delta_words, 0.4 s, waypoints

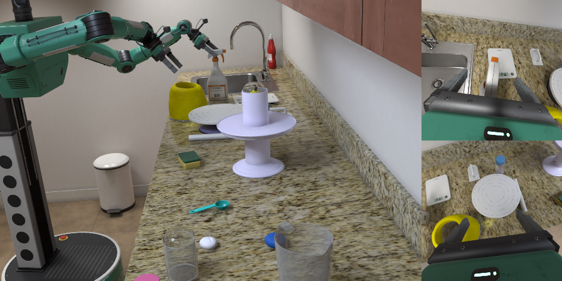R -180 411 2110, 63 77 -10, -12 -3 -99, 110. L -6 433 2544, 73 67 -11, -15 -1 -99, 110. Base. Camera 687, -3 34 94, 100 8 0

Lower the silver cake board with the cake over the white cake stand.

R right 0 L left 57 up 15 near 4 tipaway 1 ccw 1 tipleft 2 B500500500
